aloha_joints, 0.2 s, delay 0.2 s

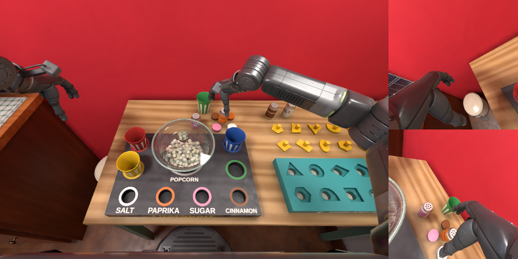R joints 77 36 -80 94 60 -61 34, 546 -97 1020, -1 0 -100, 88 47 -1, 94, tips 15 -8 124, 24 101 125, 6 101 125, -10 40 66, -22 39 59. L joints 32 58 -6 114 51 -96 30, 452 400 1108, 0 0 -100, -99 -17 0, 86, tips 15 3 125, 24 -98 125, 6 -97 125, -10 -40 66, -21 -39 59. Torso joints 386. Base. Head 0 52. Camera 68 2 1471, 62 0 -79, 0 -100 0
[0.563, 1.007, -0.103, 1.983, 0.890, -1.677, 0.531, 0.89, 0.015, 0.003, 0.125, 0.024, -0.098, 0.125, 0.006, -0.097, 0.125, -0.010, -0.040, 0.066, -0.021, -0.039, 0.059, 1.338, 0.637, -1.398, 1.649, 1.049, -1.066, 0.587, 0.98, 0.015, -0.008, 0.124, 0.024, 0.101, 0.125, 0.006, 0.101, 0.125, -0.010, 0.040, 0.066, -0.022, 0.039, 0.059, 0.386, 0.000, 0.000, 0.000, 0.000, 0.901]

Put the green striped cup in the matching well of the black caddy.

[0.560, 1.008, -0.100, 1.984, 0.891, -1.676, 0.532, 0.89, 0.014, 0.003, 0.124, 0.024, -0.097, 0.125, 0.006, -0.097, 0.125, -0.010, -0.040, 0.066, -0.021, -0.039, 0.059, 1.391, 0.351, -1.391, 1.141, 1.184, -0.984, 0.308, 0.98, 0.015, -0.008, 0.124, 0.024, 0.101, 0.125, 0.006, 0.101, 0.125, -0.010, 0.040, 0.066, -0.022, 0.040, 0.059, 0.386, 0.000, 0.000, 0.000, 0.000, 0.900]
